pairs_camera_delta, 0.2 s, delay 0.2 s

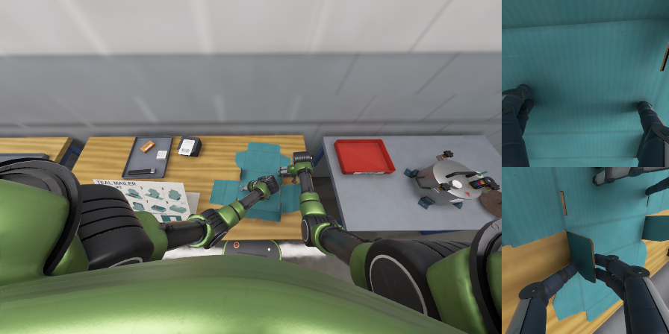R 192 46 1016, -48 27 83, -86 -33 -39, 20, tips 0 -19 146, 12 18 147, -12 18 146. L 27 159 1014, 2 40 92, -97 -23 13, 126, tips 0 83 140, 12 -84 141, -12 -81 142. Base. Camera 983, 0 -46 -89

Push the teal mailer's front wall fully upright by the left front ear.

R: position x=+0 y=+0 z=+1 rotation rx=-0.1 ry=+0.1 rz=+0.0 grip=-15 thumb thumb_x=+0 thumb_y=+9 thumb_z=+0 index index_x=+0 index_y=-8 index_z=+0 middle middle_x=+0 middle_y=-6 middle_z=+0 | L: position x=-2 y=+5 z=+8 rotation rx=-0.2 ry=-0.3 rz=+0.2 thumb thumb_x=+0 thumb_y=-11 thumb_z=+5 index index_x=+0 index_y=+8 index_z=+4 middle middle_x=+0 middle_y=+6 middle_z=+3 | base forward=+0 left=+0 turn_left=+0.0
